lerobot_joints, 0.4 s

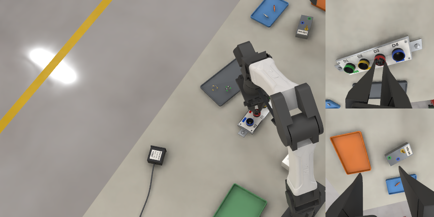R joints 0 26 74 81 87 -2, 399 -294 117, -2 5 -100, -3 100 5, 75. L joints 31 16 106 49 89 0, 339 130 35, 13 -10 -99, 51 86 -2, 17. Camera -99 792 1516, 40 -29 -87, -75 -65 -13
{"right_j1.pos": 0.0, "right_j2.pos": 25.9, "right_j3.pos": 73.8, "right_j4.pos": 81.4, "right_j5.pos": 87.3, "right_j6.pos": -2.0, "right_grip.pos": 100, "left_j1.pos": 30.8, "left_j2.pos": 15.6, "left_j3.pos": 105.8, "left_j4.pos": 49.3, "left_j5.pos": 89.1, "left_j6.pos": 0.0, "left_grip.pos": 23}

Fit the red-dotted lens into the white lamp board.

{"right_j1.pos": 0.0, "right_j2.pos": 25.9, "right_j3.pos": 73.8, "right_j4.pos": 81.4, "right_j5.pos": 87.3, "right_j6.pos": -2.0, "right_grip.pos": 100, "left_j1.pos": 30.7, "left_j2.pos": 15.3, "left_j3.pos": 104.6, "left_j4.pos": 51.9, "left_j5.pos": 89.1, "left_j6.pos": 0.0, "left_grip.pos": 35}
